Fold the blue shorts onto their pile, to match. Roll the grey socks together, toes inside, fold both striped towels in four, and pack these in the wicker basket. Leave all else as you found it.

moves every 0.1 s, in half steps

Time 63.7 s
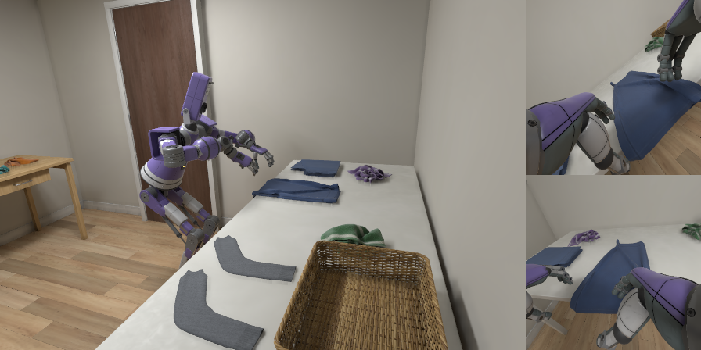C517 R473619680517575564586521453073t515503624i521591626m504591625r487591622e391580606 L493625711521597488416524549073t515497624i521409625m504409625r487409621e464604803

R503464550593540530500
R506454546600544537500
R511446539607544542500
R511438528614546548500
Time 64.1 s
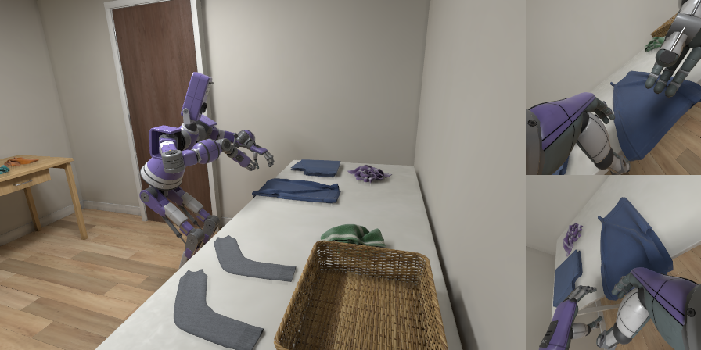C517 R475607691530523593560571464073t515503624i521591626m504591625r487591622e389587606 L493625711521597488416524549073t515497624i521409625m504409625r487409621e464604803

R513432516620544558500
R517426503627542564500
R521422490637538573500
R522424478644534578500
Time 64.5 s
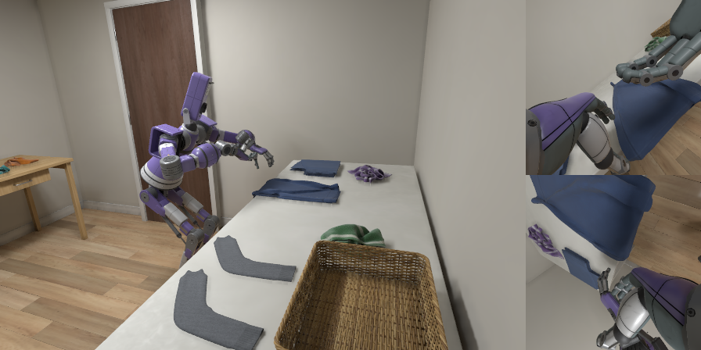C517 R479590692561464571517593532073t515503624i521590626m504591625r487591622e386594606 L493625711521597488416524549073t515497624i521409625m504409625r487409621e464604803

R524430463648530579500
R526446453646524577500
R527466444641522574500
R528488442632520570500
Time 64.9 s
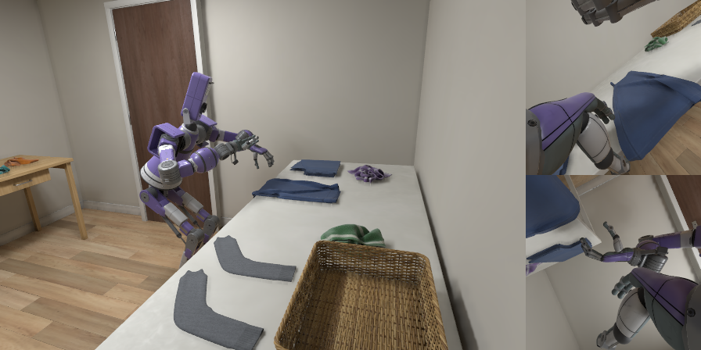C517 R486578680593464512495520598073t515503624i521590626m504591625r487591622e383599607 L493625711521597488416524549073t515497624i521409625m504409625r487409621e464604803

R528508440626522567500
R526532440620524566500
R521552445611528565500
R512568453605532564500
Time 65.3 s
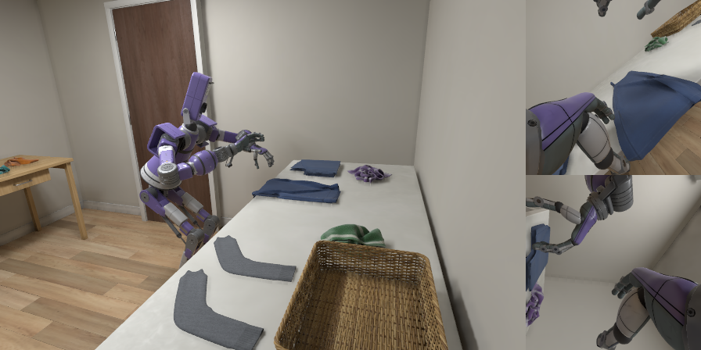C517 R492586666597516484522441577073t515503624i521590626m504591625r487591622e382603607 L493625711521597488416524549073t515497624i521409625m504409625r487409621e464604803

R500578465590532559500e503506504
R489584475577532557500e504500501
R481582485562532552500e511496502
R474576492549530548500e511500502
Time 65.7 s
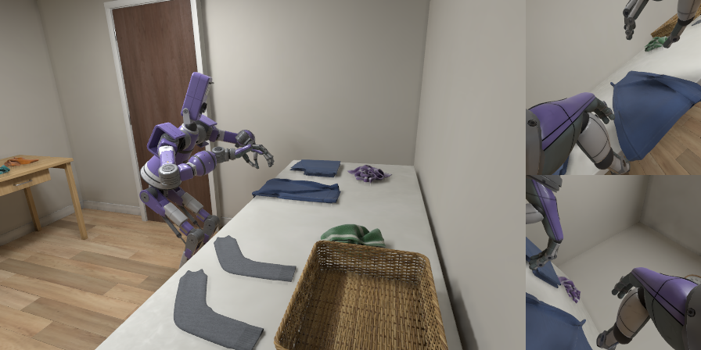C517 R489604661577562486563427527073t515503624i521590626m504591625r487591622e383604608 L493625711521597488416524549073t515497624i521409625m504409625r487409621e464604803

R467570498538528544500e511500502
R464564500530524541500e511498502
R464554502523522537500e510496500
R464546502518520531500e511496502
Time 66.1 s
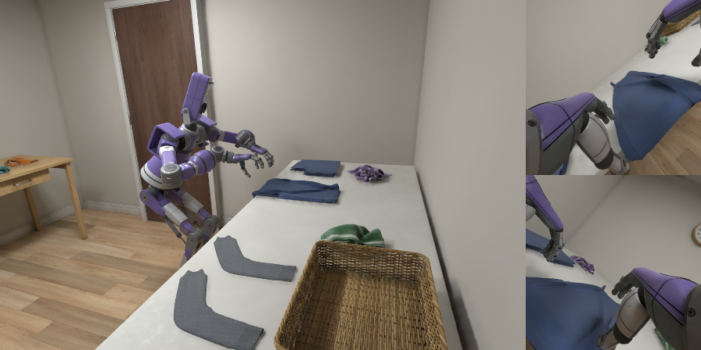C517 R481619661554584492584446498073t515503624i521590626m504591625r487591622e385604608 L493625711521597488416524549073t515497624i521409625m504409625r487409621e464604802

R466538502513516526500e509498503
R472530501508514521500e506498501
R478522500505510515500
R486514501502506512500
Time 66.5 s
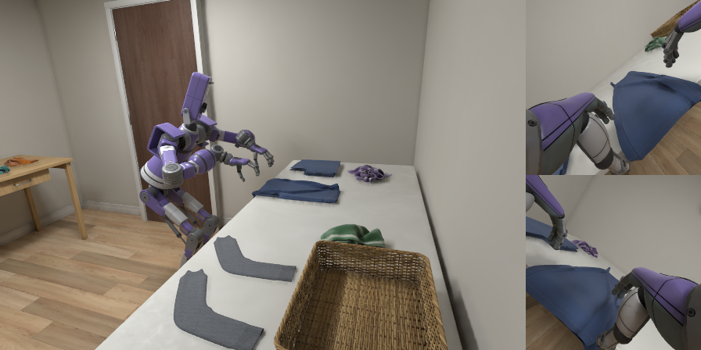C517 R475625661540592493590460486073t515503624i521590626m504591625r487591622e386603609 L493625711521597488416524549073t515497624i521409625m504409625r487409621e464604803

R492508501
R498502500
hold
hold
hold
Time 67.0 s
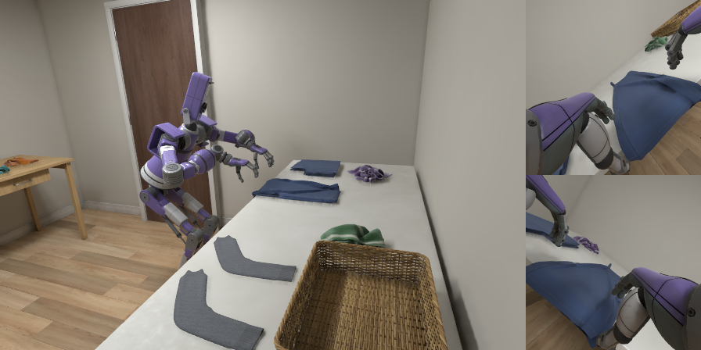C517 R473627661537593493591463485073t515503624i521590626m504591625r487591622e386603609 L493625711521597488416524549073t515497624i521409625m504409625r487409621e464604803

R500500500501500496500 L498502500497500494500
R498502500500500490500 L494504501494500489500
R494508503497500484500 L490512502489500482500
R494514503496500478500 L488516500486500476500
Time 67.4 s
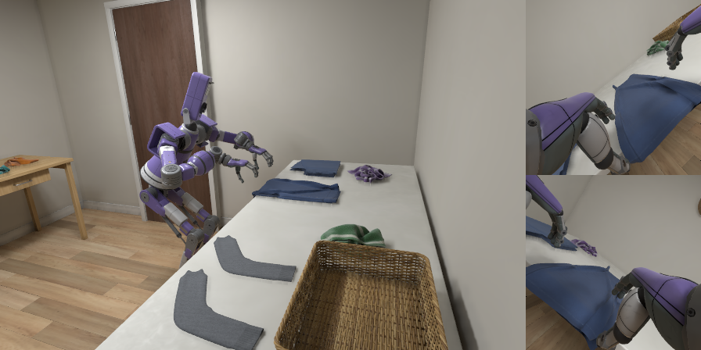C517 R473627661543590493589457485073t515503624i521590626m504591625r487591622e384605609 L492626711528595484418532547073t515497624i521409625m504409625r487409621e462606805

R494520503496500476500 L488522500485500472500
R496522503496500476500 L490526500485500472500
R496526503496500478500 L492530499483500475500
R496532503496500478500 L494534499483500475500
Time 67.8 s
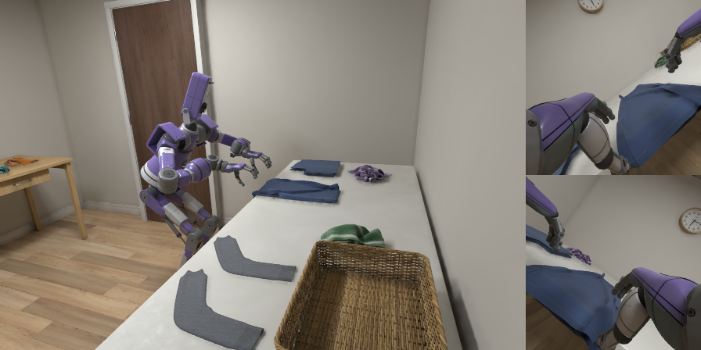C517 R473631662557582490581442486073t515503624i521590626m504591625r487591622e379611610 L491631711545585474426552543073t515497624i521409625m504409625r487408621e455614809

R498534502496500478500e477528508 L496536499485500472500
R498538502496500476500e479530510 L496540499485500472500e466536512
R500542502495502474500e480536516 L498544498485498472500e467538506
R500548502496504476500e484542521 L500548498485496474500e467540500
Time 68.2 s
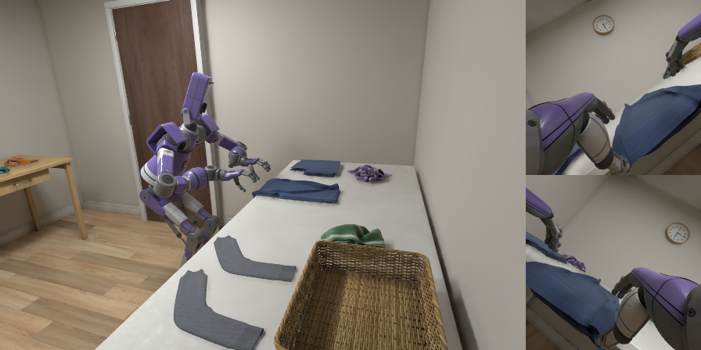C517 R473639662569571488570430488073t515503624i521590626m504591625r487591622e374617612 L491639710561572466438570536073t515497624i521409625m504409625r487408621e448622812

R504552501496504476500e488542524 L501552496488496478500
R510554498496504478500 L507554495488496480500
R524538496497502482500 L521540490491498483500
R537524491498502488500 L534524484494498489500
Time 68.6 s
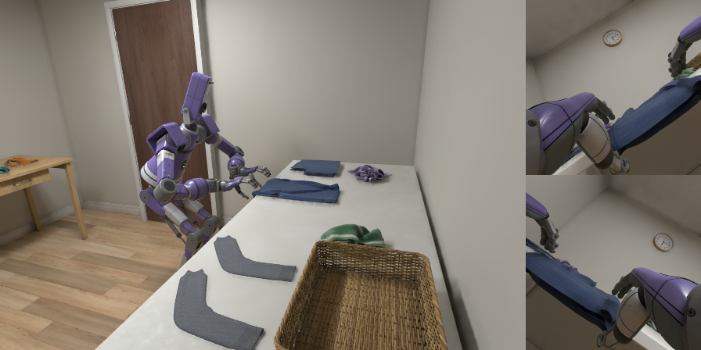C517 R475648662579560484559420488073t515503624i521590626m504591625r487591622e373625617 L492648709571559462448580528073t515497624i521409625m504409625r487408621e443629809

R542510486 L542508482
R540504487 L540504483
R533500490 L532500488
R521500494 L521500492
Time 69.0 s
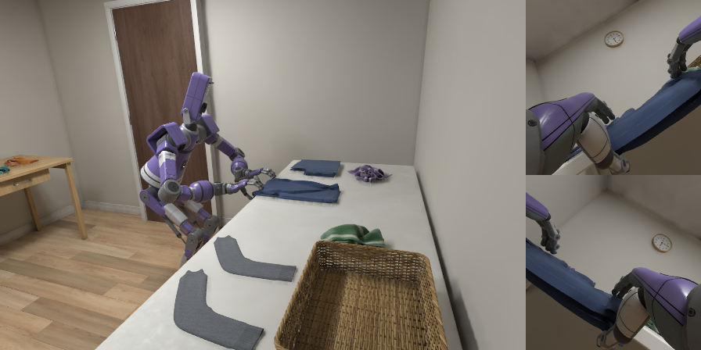C517 R484650659580558484556418488073t515503624i521590626m504591625r487591622e377627619 L500650705572558462449582527073t515497624i521409625m504409625r487408621e445631805

R511498496 L511498496
hold
hold
hold
R504498497 L504498497
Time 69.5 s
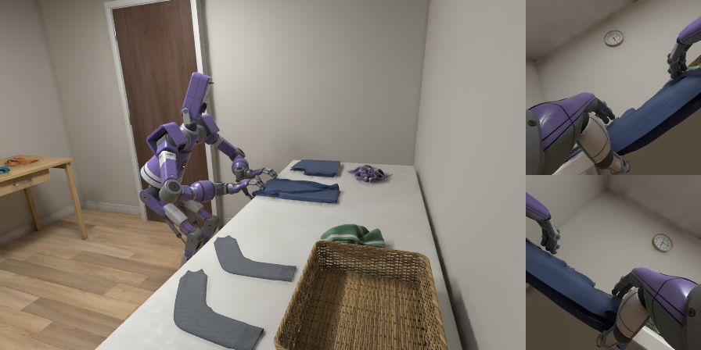C517 R485649659580558483556418488073t515503624i521590626m504591625r487591622e378627619 L502650705572558462449582527073t515497624i521409625m504409625r487408621e445631805

R508494497 L505494495
R508486497 L507486495
R504480499 L504480497e512490498
R502476500e506488491 L502476498
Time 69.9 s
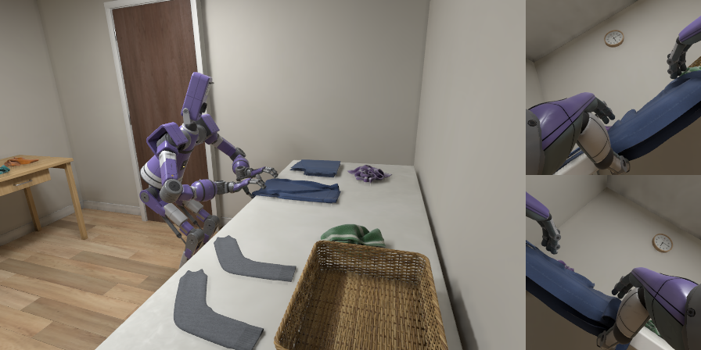C517 R486647658580558483556418488073t515503624i521590626m504591625r487591622e378626619 L503647704572557462449582527073t515497624i521409625m504409625r487408621e447630804

R500476500e506486491 L500476500
R500478500 L500478500
R498480500 L500482500
R500484500 L500486500
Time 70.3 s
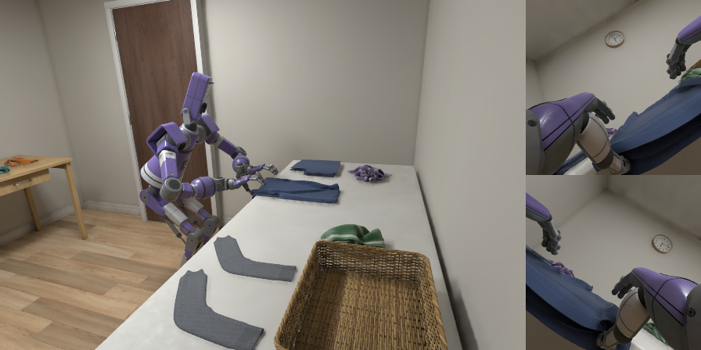C517 R486642658580558484557418488073t515503624i521590626m504591625r487591622e379624617 L503643704572558462449582527073t515497624i521409625m504409625r487408621e448628804

R500490498 L500488500
R500494500
hold
hold
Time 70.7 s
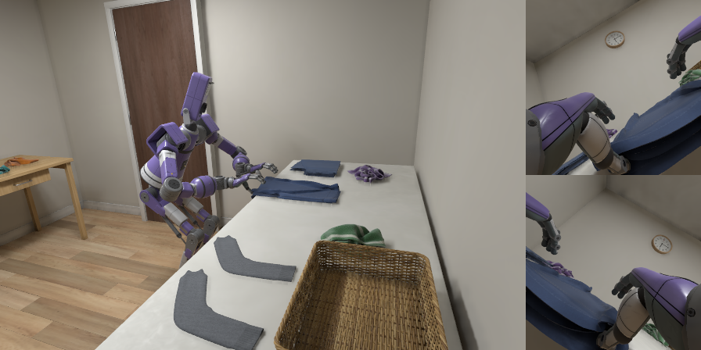C517 R486641658580558483556418488073t515503624i521590626m504591625r487591622e379624617 L503641704572558462449582527073t515497624i521409625m504409625r487408621e448628805

hold
Rt500503500i500499500m500498500r500499500 L498500500t500497500i500501500m500502500r500502500
R498502500t500506500i500496500m500495500r500496500 Lt500494500i500504500m500505500r500505500
R496502501 L496502503t500494500r500505500
R496502501t500505500i500496500m500495500r500496500 Lt500494500i500505500m500505500r500505500
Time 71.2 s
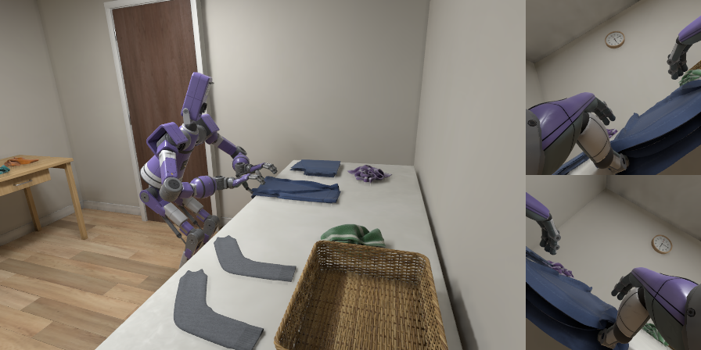C517 R486641658580558483556418488064t515508624i521587626m504587625r487588622e379624617 L502641704572558462449582527064t515492624i521413625m504414625r487413621e448628805

R498502500t500505500i500496500m500495500r500496500 L496502503t500495500i500505500m500505500r500505500
R498502500t500505500i500496500m500495500r500495500 Lt500495500i500505500m500505500r500505500
R498502500t500505500i500496500m500495500r500495500 L498502500t500495500i500505500m500505500r500505500
R496500501t500504500i500496500m500495500r500495500 L498502500t500496500i500505500m500505500r500505500
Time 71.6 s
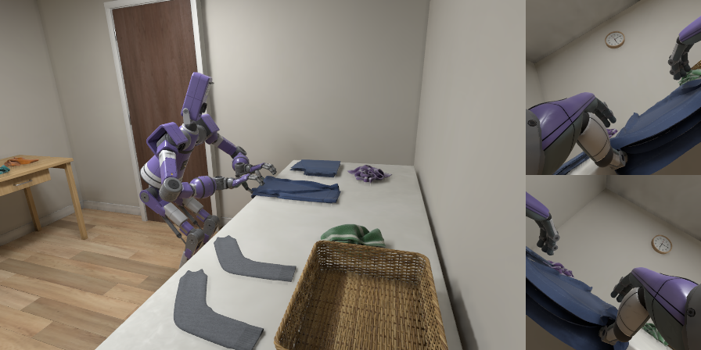C517 R485642659580558483556418488054t515513624i521582626m504581625r487583622e379624617 L502642704572558462449582527053t515487624i521419625m504419625r487419621e448628805

Rt500504500i500495500m500495500r500495500 L496502501t500496500i500505500m500505500r500505500
R498502500t500504500i500495500m500495500r500495500 Lt500496500i500505500m500505500r500505500
R498502500t500504500i500495500m500495500r500495500 L498502500i500505500m500505500r500505500
R496502503t500504500i500495500m500495500r500495500 L498502500t500496500i500505500m500505500r500505500
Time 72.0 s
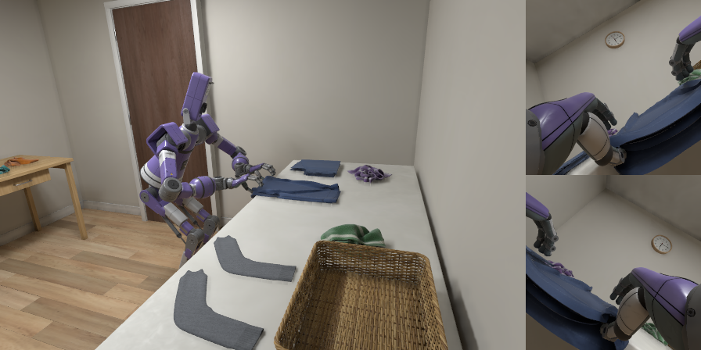C517 R485642659580558483556418488043t515517624i521577626m504575625r487577622e378624617 L501642705572558462449582527043t515483624i521425626m504426625r487425621e447628805

Rt500504500i500495500m500495500r500494500 L496502501i500505500m500505500r500505500
R498502500t500504500i500494500m500495500r500494500 Lt500496500i500505500m500505500r500505500
R498502500t500504500i500494500m500495500r500494500 L498502502t500496500i500505500m500505500r500505500
R496502501t500504500i500494500m500495500r500494500 L498502502t500496500i500505500m500505500r500505500
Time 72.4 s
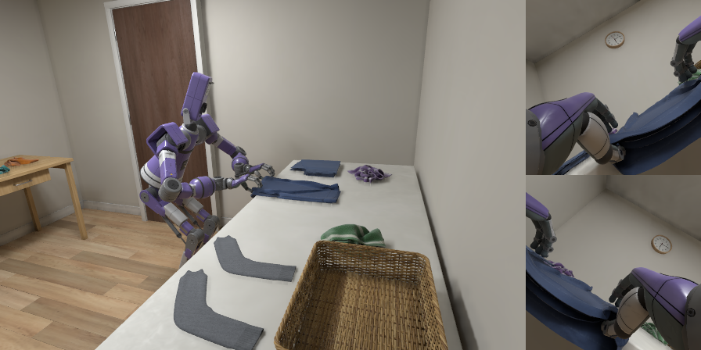C517 R484642659580558483556418488033t515521624i521570626m504569625r487569622e378624617 L501642705572558462449582527032t515479624i521431626m504432625r487431621e447628805

R496502501t500504500i500494500m500495500r500494500 L496502503t500496500i500505500m500505500r500505500
Rt500504500i501494500m500495500r500494500 Lt500496500i500506500m500505500r500505500
R498502500t500504500i501494500m500495500r500494500 L498500500t500496500i500506500m500505500r500505500
Rt499505500i500494500m499495500r500494500 L498500500t500496500i500506500m500505500r500505500
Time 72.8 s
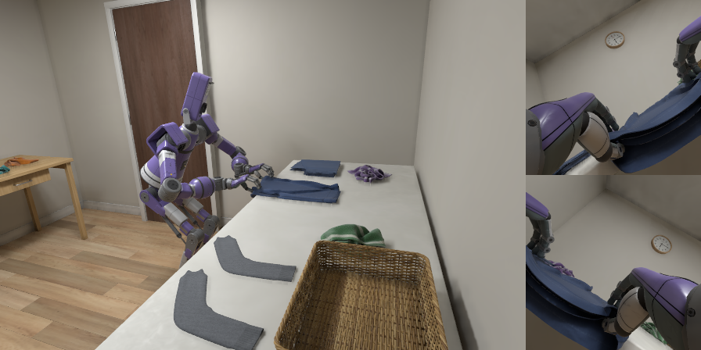C517 R484643659580558483557418488022t516526624i521562626m504563625r487562622e377624617 L500642705572558462449582527022t516475624i521438626m504438625r487437621e447628806

R496502501t499505500i500494500m499495500r500494500 L496502501t499496500i500506500m500505500r500505500
Rt500505500i500494500m500495500r500494500 Lt499495500i500506500m500505500r500505500
R496500501t500505500i500494500m500495500r500494500 L498502500t500495500i500506500m500505500r500505500
R498500500t500505500i500493500m500495500r500494499 L498502500t500495500i500506500m500505500r500505500
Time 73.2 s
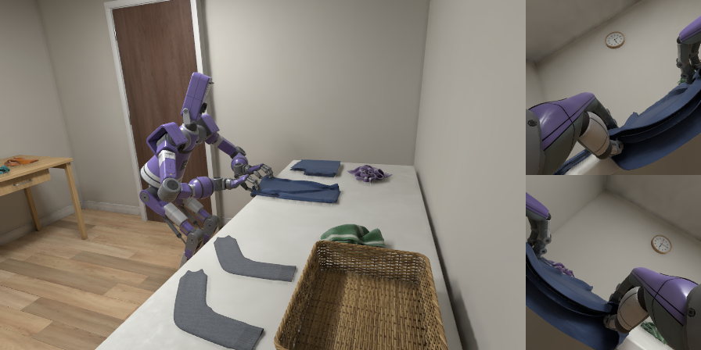C517 R483643659580558483556418488010t515531625i521556626m504557625r487555622e377624617 L500643705572558462449582527010t515470624i521445626m504444626r487443622e446629806

Rt500505500i500493499m500495500r500494499 Lt500495500i500506500m500505500r500505500
Rt500506500i500493498m500495500r500494500 Lt500495500i500507499m500506500r500505500
Rt500506500i500494498m500495500r500495500 Lt500495500i500506499m500506500r500505500
Rt500507500m500495500 Lt500494500m500506500r500505500
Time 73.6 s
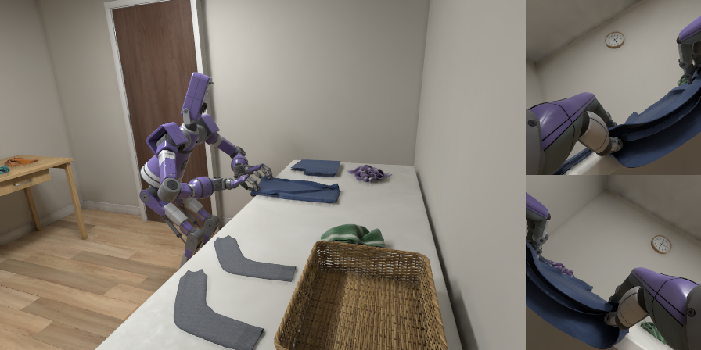C517 R483643659580558483556418488002t515534625i522552626m504551626r487548622e377625617 L500643705572558462449582527002t515467625i521450626m504449626r487449622e446629806

Rt500505499i499496499 Lt500493499m500505499r500505500
Rt502520493i498489496m501494497 Lt501482494i499510496m500506497
Rt504535484i497480491m501490494 Lt503468486i498520491m501510494
Rt506544476i497474486m501487492 Lt506457477i497527486m501514491
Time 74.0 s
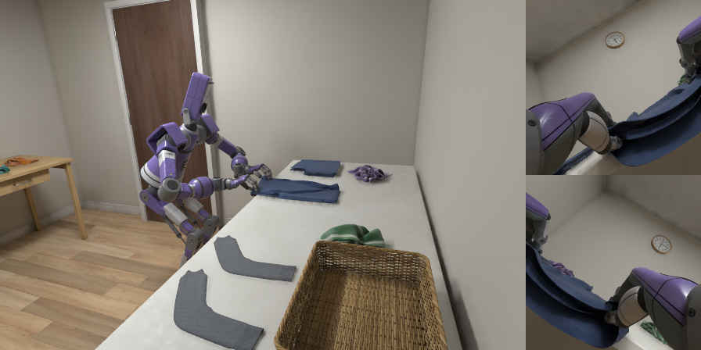C517 R483643659580558483556418488000t515536625i521551626m504550626r487547622e377625617 L500643705572558462449582527000t515465625i521450626m505450627r487453622e446629806

hold
hold
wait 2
R500498500 L500498502
R502488500501500504500 L502488502503500504500
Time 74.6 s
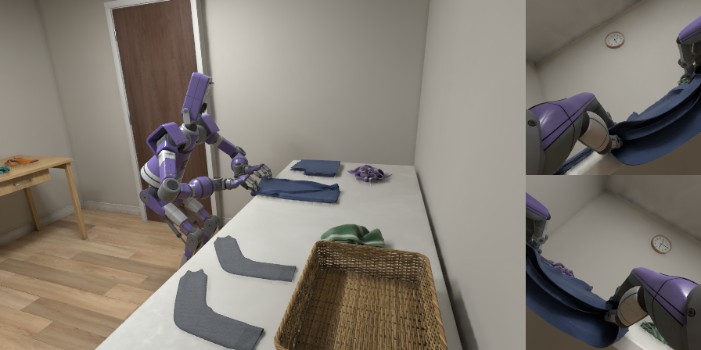C517 R483643659580558483556418488000t515537625i521551626m506550626r487547622e377624617 L500643705572558462449582527000t515465625i521450626m505450626r487453622e446629806

R504474497501500508500 L506474501505500507500
R507460493503500516500 L510458500508500513500
R510448490504500522500e522456478 L514448499509500519500e536460498
R516442489504500524500e533450478 L520440496510500523500e543450492
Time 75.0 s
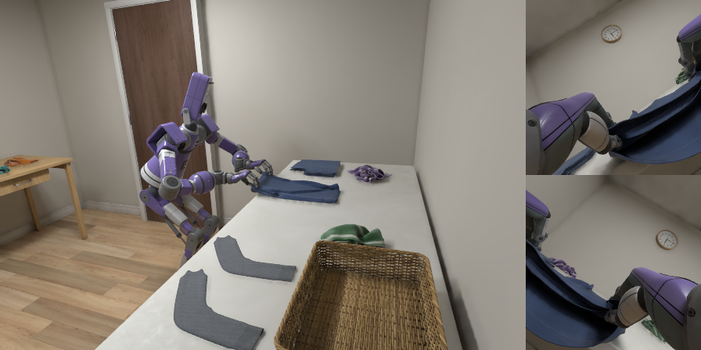C517 R484636658574566485564424486000t515536625i521551626m506550626r487547622e380619614 L501636706567565465442576531000t515465625i521450626m505450626r487453622e451624806

R519442491505500526500e535448481 L522442496512500524500
R522446488505500528500 L524446496514500524500
R526446487505500528500 L528446495514500524500
R530448484505500528500 L531448492512498524500
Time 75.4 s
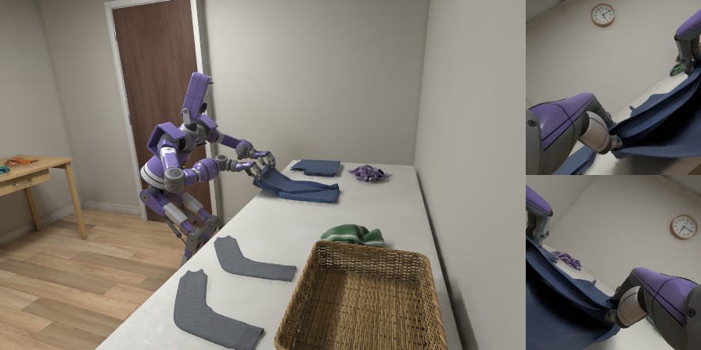C517 R488625656561579487577438484000t516536625i521551626m506550626r487547622e388609611 L506625704555579471431562537000t515465625i521450626m505450626r487453622e459613803

R532450484505502528500 L535450490512498524500
R534452484505502526500 L537452489512500524500
R538452483505500526500 L541452489512500524500
R540454483507500525500e548448510 L543454488512498524500e532446462
